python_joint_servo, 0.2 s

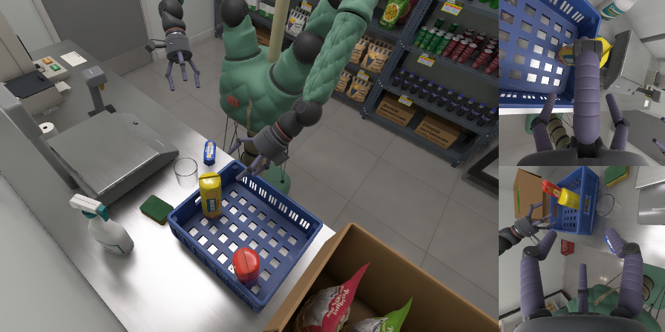R joints -4 -11 34 122 86 25 74, 445 -17 295, 45 69 -56, 57 -71 -42, 82. L joints 26 -16 58 87 48 26 -18, 534 300 219, 61 -34 -72, 57 -45 69, 102. Torso joints 353. Camera 898 579 832, -51 -35 -79, -64 76 8
right.servo_j([-0.071, -0.183, 0.599, 2.127, 1.501, 0.444, 1.291])
right.gripper.move(0.082)
left.servo_j([0.455, -0.285, 1.011, 1.516, 0.833, 0.461, -0.311])
left.gripper.move(0.102)
torso.move(0.353)

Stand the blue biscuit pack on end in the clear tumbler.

right.servo_j([-0.138, -0.249, 0.736, 2.107, 1.758, 0.313, 1.272])
left.servo_j([0.513, -0.395, 0.898, 1.629, 0.711, 0.580, -0.213])
